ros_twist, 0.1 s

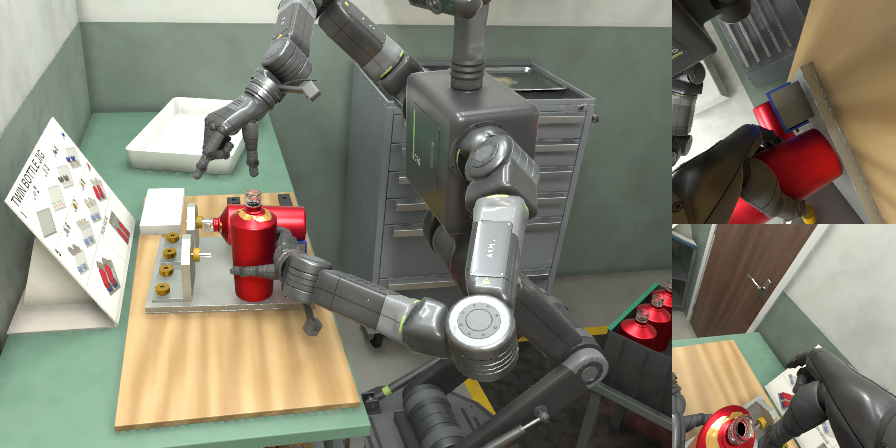R 488 89 286, 18 10 -98, 86 46 21, 72, tips 15 -13 123, 16 105 124, 6 44 74, -10 40 66, -22 39 59. L 444 80 97, 73 -62 -29, 66 75 3, 70, tips 15 1 125, 21 -84 126, 4 -84 126, -13 -84 122, -28 -89 108. Base. Camera 554 1194 762, -21 -86 -46, -98 21 5

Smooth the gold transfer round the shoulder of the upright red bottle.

right_twist: {linear: {x: 0.114, y: 0.024, z: 0.000}, angular: {x: 0.00, y: 0.00, z: 0.00}}
right_gripper: {position: 0.071}
right_thumb: {thumb_x: 0.000, thumb_y: 0.000, thumb_z: 0.000}
right_index: {index_x: 0.000, index_y: 0.000, index_z: 0.000}
right_middle: {middle_x: 0.000, middle_y: 0.000, middle_z: 0.000}
right_ring: {ring_x: 0.000, ring_y: 0.000, ring_z: 0.000}
right_little: {little_x: 0.000, little_y: 0.000, little_z: 0.000}
left_twist: {linear: {x: 0.006, y: 0.001, z: -0.003}, angular: {x: 0.00, y: 0.00, z: 0.00}}
left_gripper: {position: 0.055}
left_thumb: {thumb_x: 0.000, thumb_y: 0.000, thumb_z: 0.000}
left_index: {index_x: 0.000, index_y: 0.000, index_z: 0.000}
left_middle: {middle_x: 0.000, middle_y: 0.000, middle_z: 0.000}
left_ring: {ring_x: 0.000, ring_y: 0.000, ring_z: 0.000}
left_little: {little_x: 0.000, little_y: 0.000, little_z: 0.000}
cmd_vel: {linear: {x: 0.000, y: 0.000}, angular: {z: 0.00}}
